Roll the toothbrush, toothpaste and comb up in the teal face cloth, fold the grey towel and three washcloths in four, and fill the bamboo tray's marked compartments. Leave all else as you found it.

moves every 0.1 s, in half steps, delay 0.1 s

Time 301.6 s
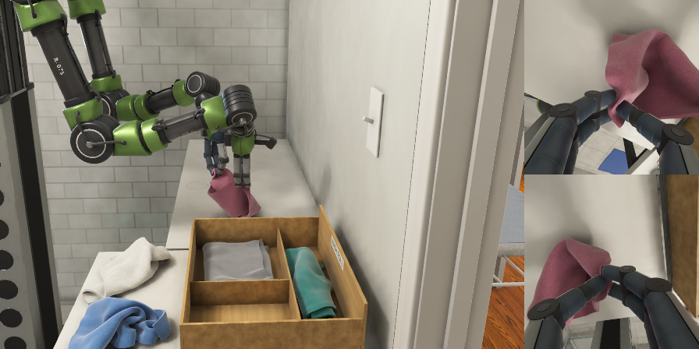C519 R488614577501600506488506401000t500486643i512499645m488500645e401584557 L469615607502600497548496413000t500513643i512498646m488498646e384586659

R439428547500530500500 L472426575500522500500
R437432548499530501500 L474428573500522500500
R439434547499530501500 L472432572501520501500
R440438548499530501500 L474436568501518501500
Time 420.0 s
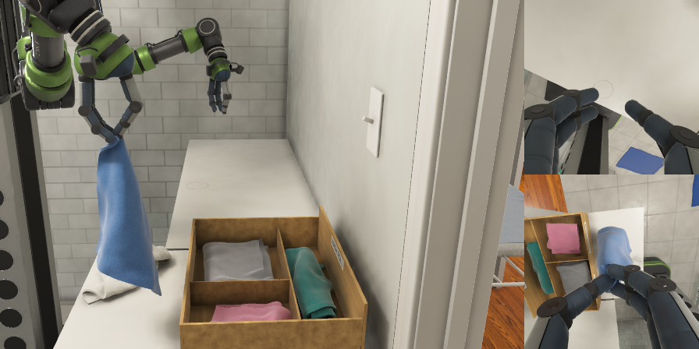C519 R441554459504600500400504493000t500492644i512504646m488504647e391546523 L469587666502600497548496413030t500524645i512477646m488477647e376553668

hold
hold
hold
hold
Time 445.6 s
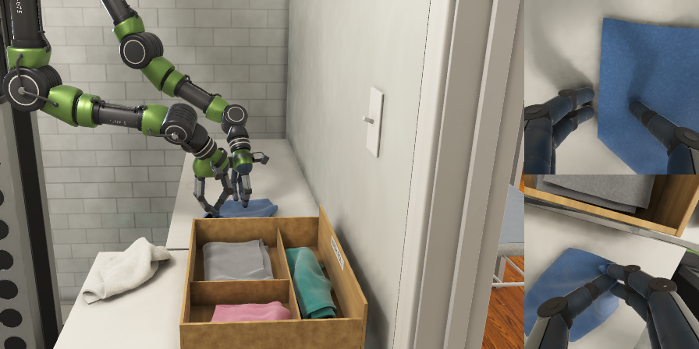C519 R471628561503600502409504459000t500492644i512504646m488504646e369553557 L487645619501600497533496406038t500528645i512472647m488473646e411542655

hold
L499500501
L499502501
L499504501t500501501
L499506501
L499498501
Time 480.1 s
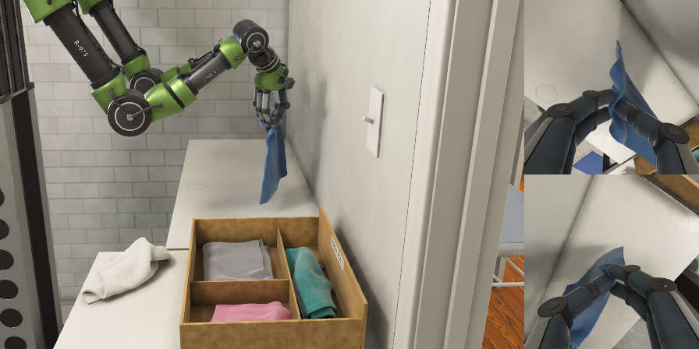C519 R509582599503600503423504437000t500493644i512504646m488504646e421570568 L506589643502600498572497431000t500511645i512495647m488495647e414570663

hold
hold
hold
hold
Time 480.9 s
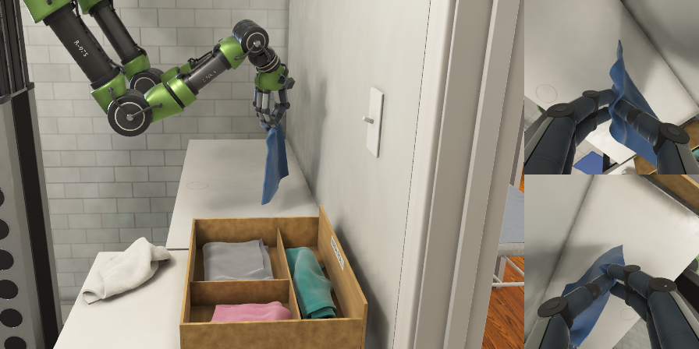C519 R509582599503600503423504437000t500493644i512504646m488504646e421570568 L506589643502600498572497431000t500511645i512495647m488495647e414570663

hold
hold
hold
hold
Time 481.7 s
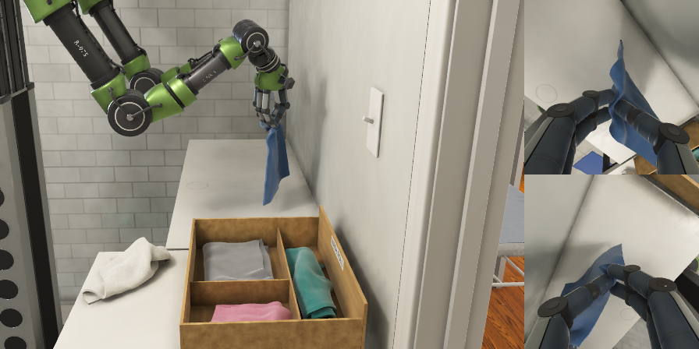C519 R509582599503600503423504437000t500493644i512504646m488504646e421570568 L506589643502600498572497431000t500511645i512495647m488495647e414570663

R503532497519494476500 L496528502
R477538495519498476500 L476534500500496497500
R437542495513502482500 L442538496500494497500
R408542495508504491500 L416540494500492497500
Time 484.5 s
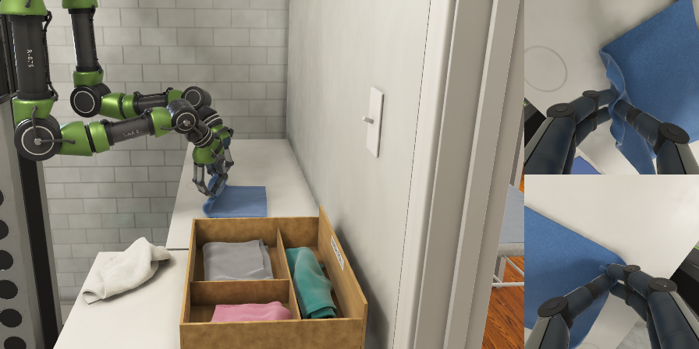C519 R467631596503600502418503443000t500493644i512504646m488504646e370581554 L469633641503600498584496446000t500511644i512495647m488495647e367582667

R560498503500506500500 L544500505500484500500
R562502503500506500500 L545504503500486500500t500470482
R564506504500506500500 L547508505501486499500
R564512504500506500500 L545512503501488499500
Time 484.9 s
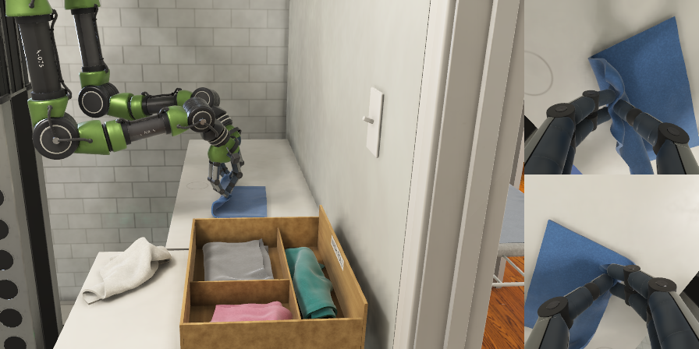C519 R478631597502600502416503446000t500493644i512504646m488504646e379582558 L477634642503600498588497453000t500511644i512496647m488495647e374582666

R561518504501506499500 L541516505501490499500
R557526503500506497500 L538518505499490499500
R551532500500506497500 L531520504500492500500
R545534501500506500500 L528522501500492500500
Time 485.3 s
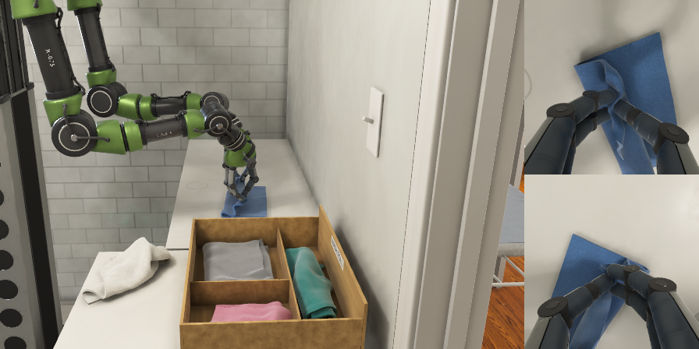C519 R489634597502600502414503449000t500493644i512504646m488504646e389581561 L484637642503600499591497459000t500511644i512496647m488495647e380581665

R538532500 L523522502501492499500
R531528501500504500500 L520520502
R521522500 L513516501499494499500
R511512499 L507508501
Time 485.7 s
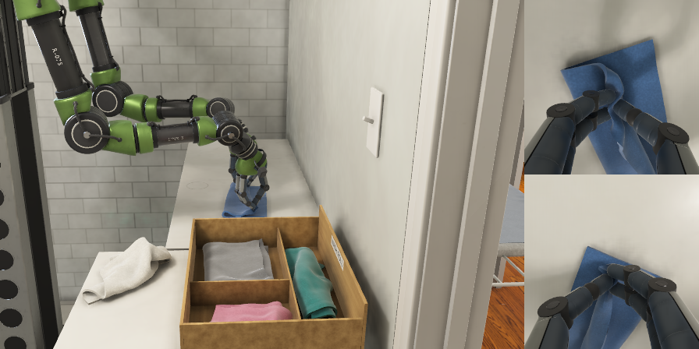C519 R496640598502600502413502451000t500493644i512504646m488504647e396579563 L489641643503600499593497463000t500511644i512496647m488495647e385580664

L501502501500498500500
hold
hold
hold
L493496499
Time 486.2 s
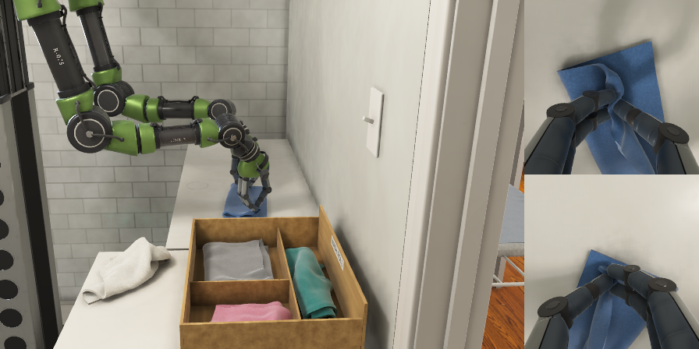C519 R497641598502600502413503451000t500493644i512504646m488504647e397579563 L489641643503600499593497464000t500511644i512496647m488495647e386580664

R499500501500500497500 L486494501
R501500501 L479494500
R503502503 L476494500500502500500
R503502503 L476498500501504499500
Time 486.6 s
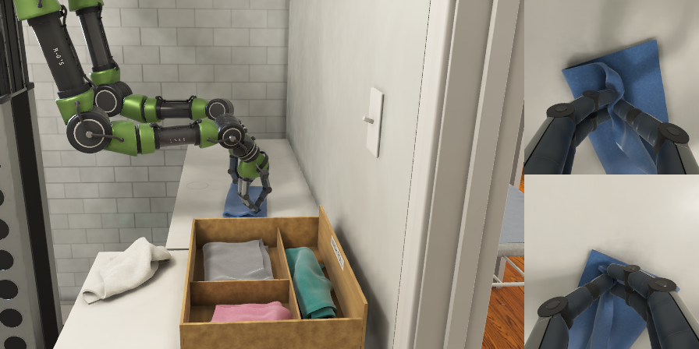C519 R497641598503600502413504451000t500493644i512504646m488504646e397579563 L487641643503600499593497464000t500511644i512496647m488495647e384580664

R503504503 L479504500500504500500
hold
L493502499
hold
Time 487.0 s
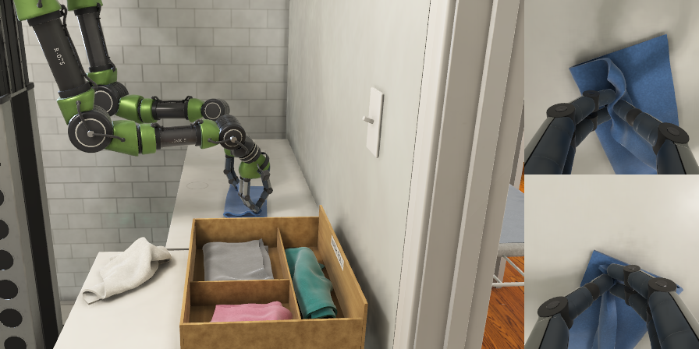C519 R498642598503600502413504451000t500493644i512504646m488504646e398579563 L484641643503600499592497462000t500511644i512496647m488495647e381581664

hold
L497498500
hold
Rt500525485i500479488m500479488 Lt500473484i500521487m500522487
Rt500510494i500494495m500494495 Lt500487493i500507494m500508494
Rt500492500i500511499m500511499 Lt500505500i500490499m500490499
Rt500485502i500516500m500517500 Lt500512501i500484500m500485500
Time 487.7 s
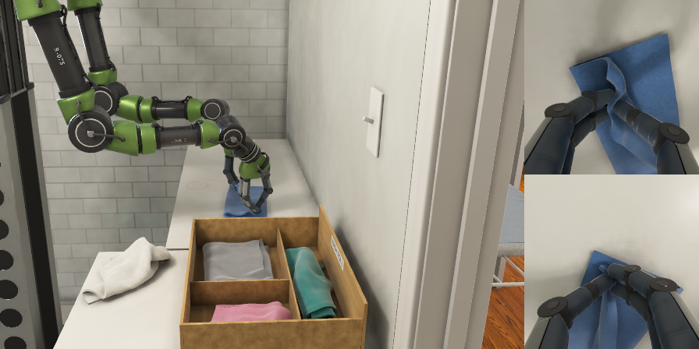C519 R498642598503600502413504451000t500493643i512505646m488505646e398579563 L484641643503600499592497462000t500510644i512494646m488493646e381581664

Rt500483503i500517501m500517501 Lt500514502i500484500m500485500
Rt500490502i500511501m500511501 Li500490501m500490501
Rt500497500i500504500m500503500 Lt500503501i500497501m500496501
Lt500499500
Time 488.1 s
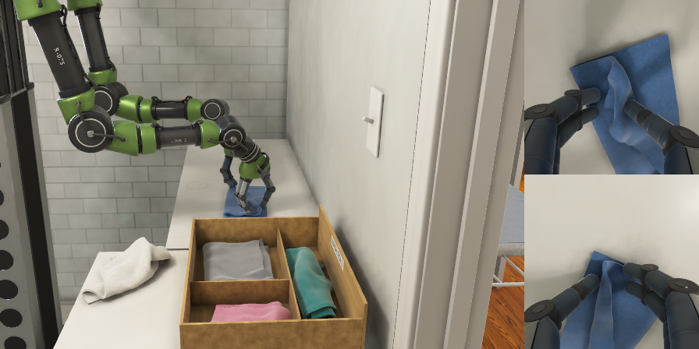C519 R498642598503600501413504451028t500477646i512522647m488522647e398579563 L484641643503600499592497462028t500524645i512478646m488478646e381581664

Rt500501500i500499500 Li500501500m500501500
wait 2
R500500500504500496500 L500498500498502493500
R501498499508500488500 L501498501494502486500
R504498498512500481500 L506496503492500479500
R508496500513500477500 L513494504490500475500
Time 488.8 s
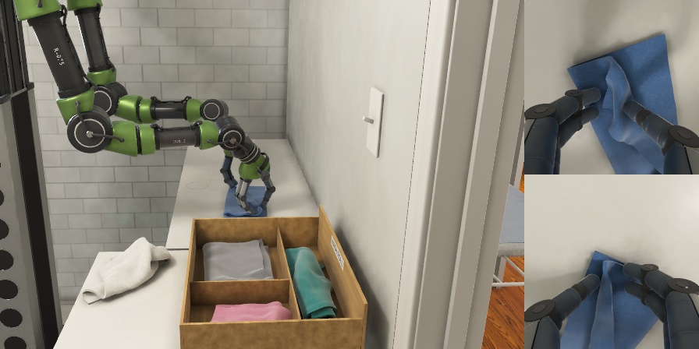C519 R498642598507600504413508451026t500478646i512521646m488521646e396579562 L485641643508600497592492461026t500522645i512479647m488479647e378581665

R514498499516500474500 L521492503489500471500
R523496499516500471500 L527492506487500469500
R531496496514502472500 L537490507487500472500
R538492497512502478500 L544488511490500478500
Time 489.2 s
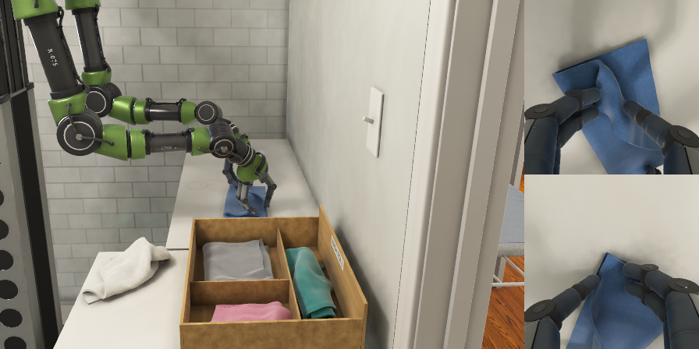C519 R501642598520597512415523452026t500478646i512521646m488521646e392580561 L488640643522597491589476462026t500522645i512479647m488479647e375581666

R542488498 L550484510494500486500
R542484498504500493500 L550482508
R534478498501500499500 L543476506
R521474498499498501500 L531472504501500501500
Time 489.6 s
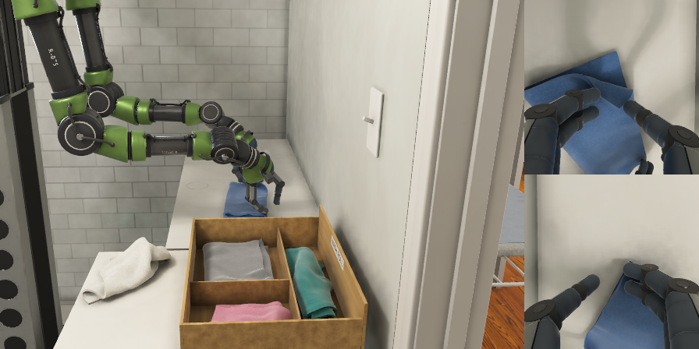C519 R508640598529594517418534454026t500478646i512521646m488521646e394580561 L497638645531594487587466463026t500522645i512479647m488479647e378581666

R514464499496498504500 L521466503503502506500
R508458500495496509500 L516462503505504510500
R506454500493494510500 L513460504506506511500
R506452500494494513500 L509462502506506514500
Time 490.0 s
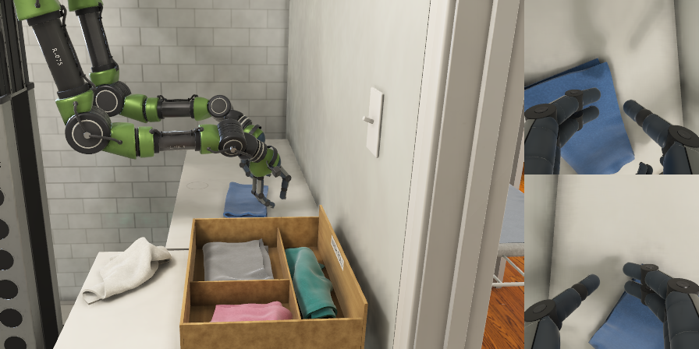C519 R511635598527595516417531453026t500478646i512521646m488521646e398579562 L502633645529595488587469462026t500522645i512479647m488479647e384580665

R504454498494494513500 L507464501506506514500
R501458499492496512500 L504468501505504513500
R500470500495496509500 L500478500503504508500
R497484500 L497488500
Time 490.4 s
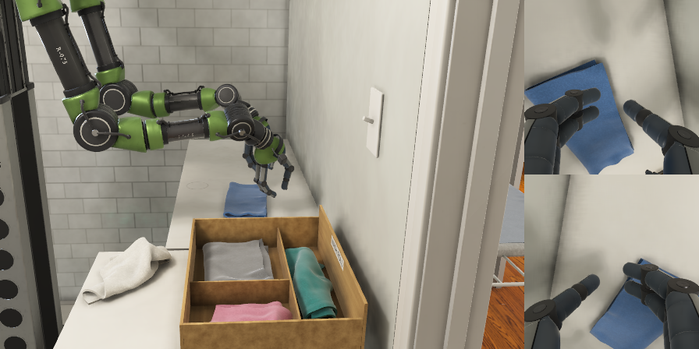C519 R513627598520597513417523449026t500478646i512521646m488521646e402578563 L503627646521597490588477458026t500522645i512479647m488479647e389579665

hold
hold
hold
hold
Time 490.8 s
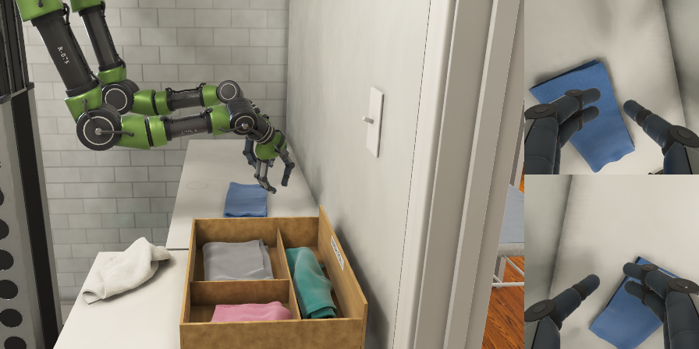C519 R512626598517598512417521448026t500478646i512521646m488521646e404577563 L503626646519598491588479457026t500522645i512479647m488479647e390579665

R493498507499494501500t500492500i500508500m500508500 L496494507501500501500t500505500i500495500m500495500
R488498513497486503500t500488500i500512500m500512500 L492486517502502504500
R483498522496478504500m500510500 L489480527503502506500
R480498525495474506500 L486478533505504507500
R477498528495472506500 L483476536505504507500
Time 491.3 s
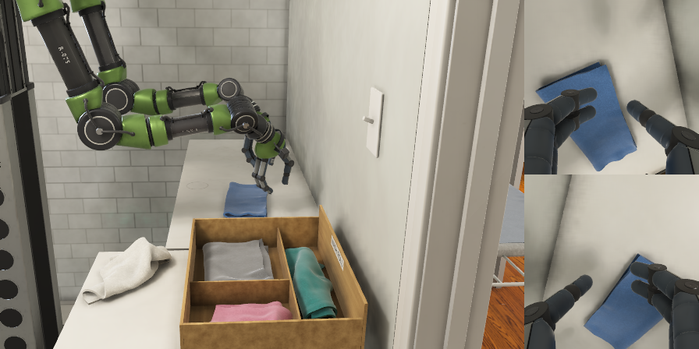C519 R511626600515598511420519442046t500468646i512531647m488531647e404577563 L502624648517598492588481456035t500527645i512475647m488475647e391579665

R476498529495468506500 L482476538503506508500
R473500532495466506500 L479476541503506508500
R471500535492462506500 L477478544505506510500
R468500538492460506500 L474478544506506508500
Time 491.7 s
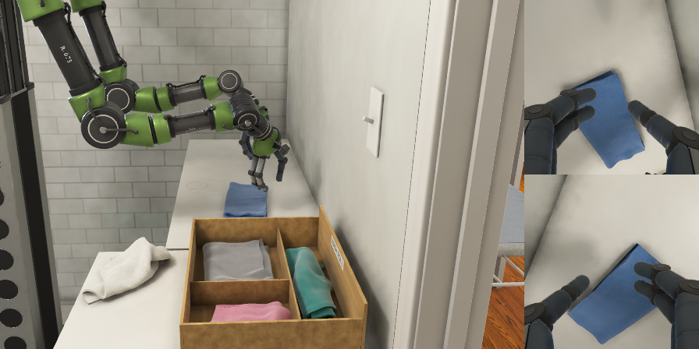C519 R507626605510599510432514428050t500466646i512533647m488533647e406576564 L499620655512599493587486453036t500527645i512474647m488474647e391579667

R468500541493458505500 L472480545505508507500
R467504543493458505500 L470482545505508507500
R464510546493456505500 L467484545505508507500
R464514546493456505500 L464486546505508507500
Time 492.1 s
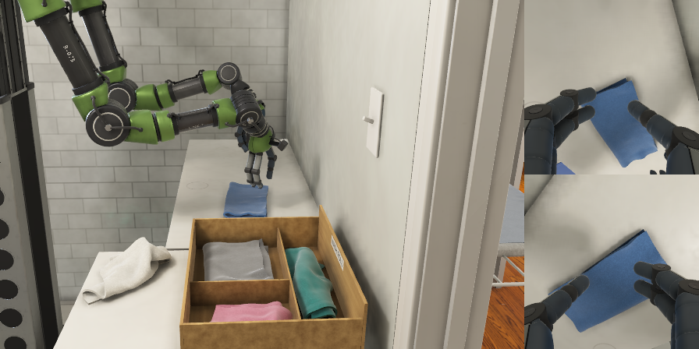C519 R502626612505600507451508413050t500466646i512533647m488533647e408576566 L495617662508600496586491449036t500527645i512474647m488474647e390579668

R465518544493456505500 L462488544505508507500
R468520538494460503500 L460490544503510506500
R469524534496464502500 L458492540502510504500
R473528527496468502500 L454494539501510501500
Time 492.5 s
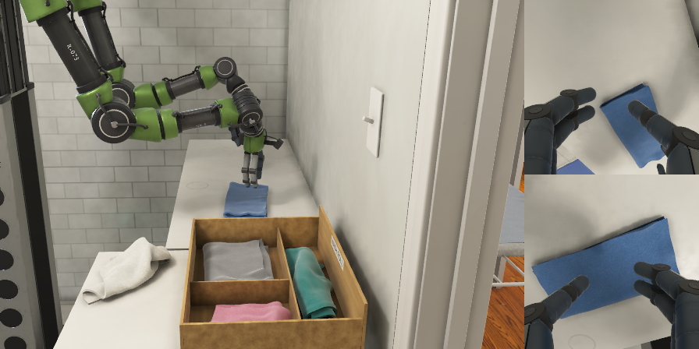C519 R496629619501600503474503403050t500466646i512533647m488533647e410574569 L489615670504600498583495445036t500527645i512474647m488474647e388580669

R477530522497472500500 L452496538501510501500
R480536517497476500500 L449498532501510501500
R482540514497480500500 L449498529500512500500
R486542509499484501500 L449500527500510500500
